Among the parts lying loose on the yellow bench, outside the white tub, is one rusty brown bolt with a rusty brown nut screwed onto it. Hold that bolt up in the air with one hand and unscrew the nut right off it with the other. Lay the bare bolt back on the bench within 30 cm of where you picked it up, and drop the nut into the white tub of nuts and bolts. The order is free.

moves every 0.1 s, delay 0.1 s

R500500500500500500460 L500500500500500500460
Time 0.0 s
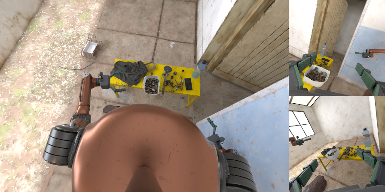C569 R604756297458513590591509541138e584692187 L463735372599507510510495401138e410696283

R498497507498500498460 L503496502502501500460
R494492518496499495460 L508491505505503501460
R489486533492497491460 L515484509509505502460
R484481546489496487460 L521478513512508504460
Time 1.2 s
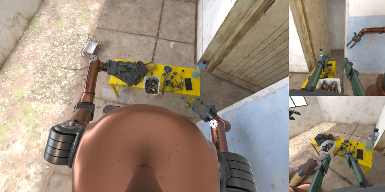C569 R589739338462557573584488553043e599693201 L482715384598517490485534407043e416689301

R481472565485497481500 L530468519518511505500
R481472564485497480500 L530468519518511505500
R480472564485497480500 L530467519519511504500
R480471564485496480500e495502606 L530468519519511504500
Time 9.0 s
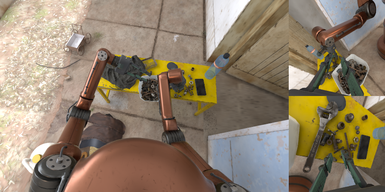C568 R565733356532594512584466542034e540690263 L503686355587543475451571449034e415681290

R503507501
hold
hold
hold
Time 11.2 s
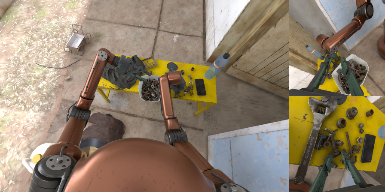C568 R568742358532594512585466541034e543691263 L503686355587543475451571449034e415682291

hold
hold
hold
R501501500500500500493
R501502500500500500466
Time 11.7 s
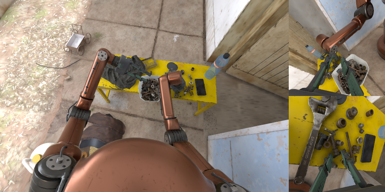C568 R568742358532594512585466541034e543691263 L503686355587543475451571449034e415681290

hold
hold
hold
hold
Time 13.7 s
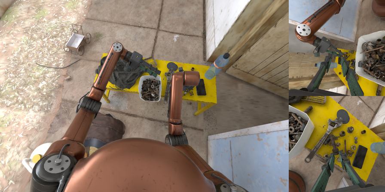C568 R567717356505595532572474565020e545694258 L520688364586540468464591520034e431674302

R497476495508480512500 L521503510522513492500
R497476495508480512500 L522503510522513492500
R497476495508480512500 L525505508522512493500
R498476495508481511500 L529507505521511493500
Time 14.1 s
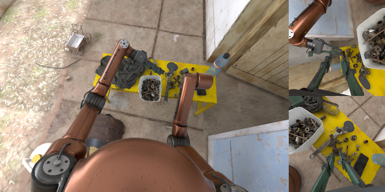C568 R566710354485591539560477577020e547695258 L527690367584541465477586545034e438669307

R498479496507483510500e514500503 L534511499516508495500
R498482496506486509500 L536514493510505497500
R499488497504490506500 L528512491
L517508493
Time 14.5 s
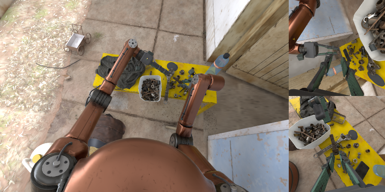C568 R565705353470586541549477584020e551694259 L537693366583542464485580558034e445668307

hold
hold
R499499500
hold
L500499500
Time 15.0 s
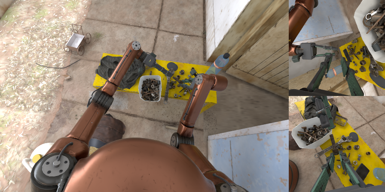C568 R565704353468585541547476585020e552694259 L539694365583542465484579559034e446668307

hold
L501500499503501499500
L507502497516508493500
L513506493532516487500
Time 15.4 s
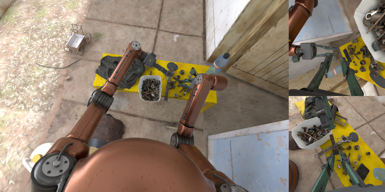C568 R565704353468585541547476585020e552694259 L539694365584542465486578561034e446668307

L518508491545523481500
L520510490551525479500
L519510491553527478500
L519510491554527478500
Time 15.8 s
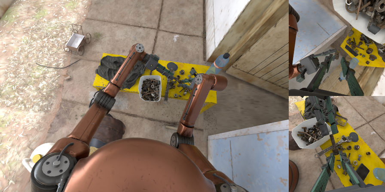C568 R565704353468585541547476585020e552694259 L545697363583543465517539590034e449670305

L518508492554528477500
L517508493554528477500
L515507493554528477500
L514507494554528477500
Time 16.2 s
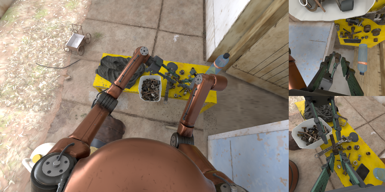C568 R565704353468585541547476585020e552694259 L550700360583543465547479586034e452670305

L513506494554527477500
L511506495554527477500
L510505496554527477500
L508504496551526478500
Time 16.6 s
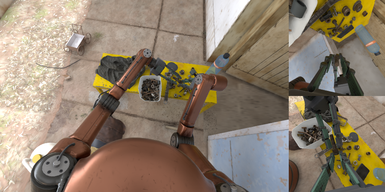C568 R565704353468585541547476585020e552694259 L554702359583543466555428543034e454671304

L507503497538520484500
L505502497523512491500
hold
hold
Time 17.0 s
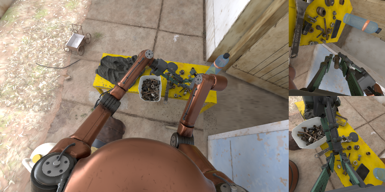C568 R565704353468585541547476585020e552694259 L556703358583543465548413507034e455670304

hold
hold
L500499500500500500483
hold
hold
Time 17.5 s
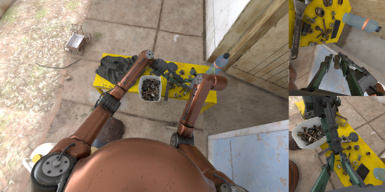C568 R565704353468585541547476585020e552694259 L556703358583544466548413506031e455671304

hold
hold
hold
L500500500497498501500
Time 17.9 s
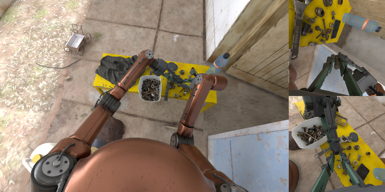C568 R565704353468585541547476585020e552694259 L556703358583544466548413506021e455670304

L500500500480489508500
L500500500460479517500
L500499500443470524500
L500499500435466527500
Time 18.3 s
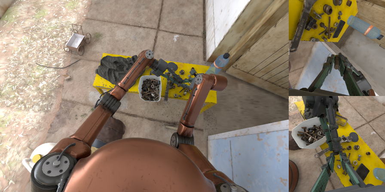C568 R565704353468585541547476585020e552694259 L556703358583543465555426539021e455671304

L500499500433465528500
L500499500432464529500
L500499500432464529500
L500499500431464529500e500502499
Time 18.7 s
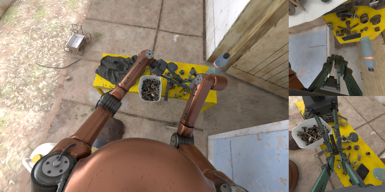C568 R565704353468585541547476585020e552694259 L556703358583543465542491590021e456671303

L500500500431464529500
L500500500431464529500
L500499500432464529500
L500499500432464529500
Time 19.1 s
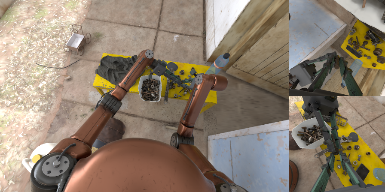C568 R565704353468585541547476585020e552694259 L556703358583543465500563578021e457671303

L500499500432463529500
L500500500431463529500
L500500500431464529500
L500500500431464529500
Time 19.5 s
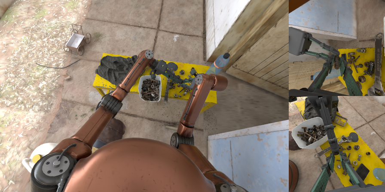C568 R565704353468585541547476585020e552694259 L556703358584543466458590510021e458672302

L500499500431464529500
L500499500432464530500
L500499500432464530500
L500500500432464529500
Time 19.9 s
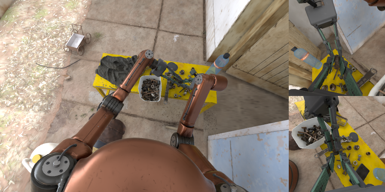C568 R565704353468585541547476585020e552694259 L556703358583543466446553435021e459672301

L500500500431464529500
L500500500431463529500
L500500500431463529500e504501497
L500499500435465528500
